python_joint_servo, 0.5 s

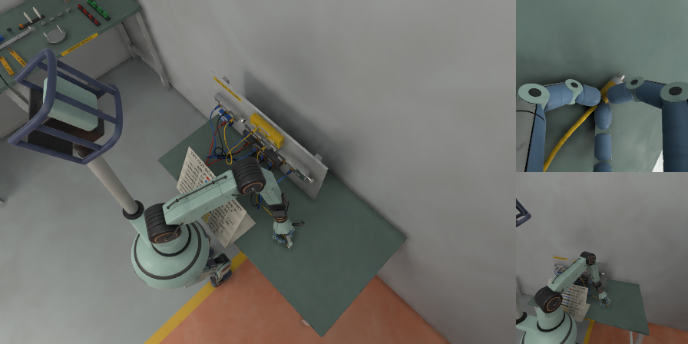R joints 24 56 106 -73 35 -142, 348 -324 766, -22 -54 -82, -96 -5 29, 10, tips 0 -11 132, 14 7 131, -10 7 132. Torso joints 304. Base. Camera 39 -494 2278, 28 32 -90, 73 -68 -2
arm.servo_j([0.411, 0.977, 1.854, -1.272, 0.608, -2.484])
arm.gripper.move(0.010)
arm.move_thumb(0.000, -0.011, 0.132)
arm.move_index(0.014, 0.007, 0.131)
arm.move_middle(-0.010, 0.007, 0.132)
torso.move(0.304)
base.move(0.000, 0.000, 0.000)

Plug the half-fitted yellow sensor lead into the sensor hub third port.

arm.servo_j([0.415, 0.923, 1.886, -1.247, 0.614, -2.520])
arm.gripper.move(0.000)
arm.move_thumb(0.000, -0.007, 0.130)
arm.move_index(0.008, 0.005, 0.129)
arm.move_middle(-0.007, 0.004, 0.130)
